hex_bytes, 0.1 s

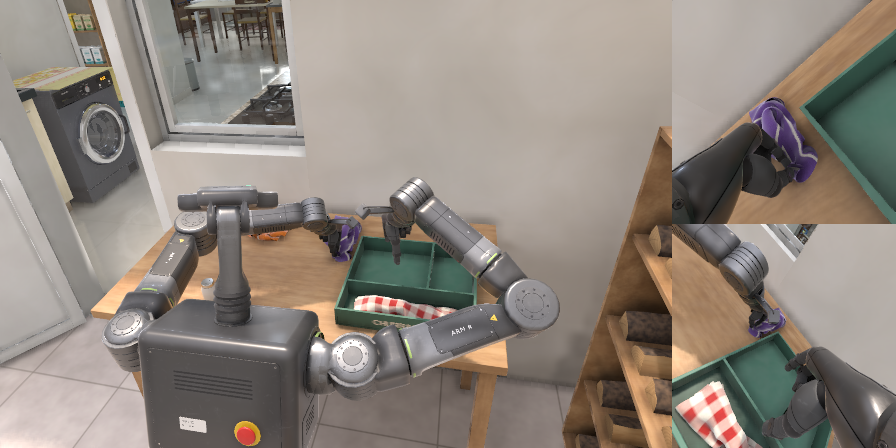R 98 673 942, 0 100 0, -14 0 99, 53, tips 15 1 125, 15 96 126, 6 44 75, -10 40 66, -21 39 59. L -55 826 1152, 0 100 0, -29 0 -96, 0, tips 16 -40 123, 17 -54 124, 7 -45 63, -10 -43 56, -22 -42 51. Base. Camera 1605, -3 53 85, 100 6 0

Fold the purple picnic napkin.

8008008008008008008E68018398038007D48028008008008008008008008008007F58027C8800800800FFF800800800800800800800800800800800800800800800800800800
